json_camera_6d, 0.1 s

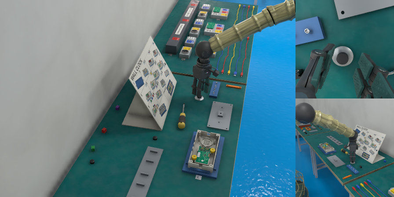R 267 -41 1867, 0 82 58, -72 39 -56, 44. Base. Camera 1105, 0 -81 -58
{"arm": {"position": [0.267, -0.041, 1.867], "rotation": [0.689, 0.420, -0.591, -0.725, 0.394, -0.565], "gripper": 0.044}, "base": [0.000, 0.000, 0.000]}

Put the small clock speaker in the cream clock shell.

{"arm": {"position": [0.266, -0.044, 1.872], "rotation": [0.686, 0.429, -0.587, -0.727, 0.397, -0.560], "gripper": 0.044}, "base": [0.000, 0.000, 0.000]}
